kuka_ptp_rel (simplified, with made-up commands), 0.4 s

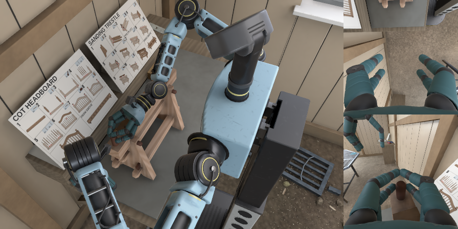R joints 107 20 -123 119 142 27 47, 402 164 360, 28 94 -21, 96 -28 2, 0, tips 19 -8 130, 19 5 130, -19 18 131, -19 -18 131. L joints 132 96 -106 131 101 -107 35, 334 361 394, 10 -1 -99, -99 3 -10, 72, tips 19 44 131, 19 -44 131, -19 -44 131, -19 44 131. Torso joints 813. Base. Camera -14 578 1201, 26 -55 -80, -91 -42 0

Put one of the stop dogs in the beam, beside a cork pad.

R: GRIP(16.3)
R: SET_thumb({thumb_x 0.0, thumb_y -13.6, thumb_z 1.8})
R: SET_index({index_x 0.0, index_y 16.5, index_z 2.6})
R: SET_middle({middle_x 0.0, middle_y 8.1, middle_z 1.3})
R: SET_ring({ring_x 0.0, ring_y -8.1, ring_z 1.3})
L: GRIP(72.7)
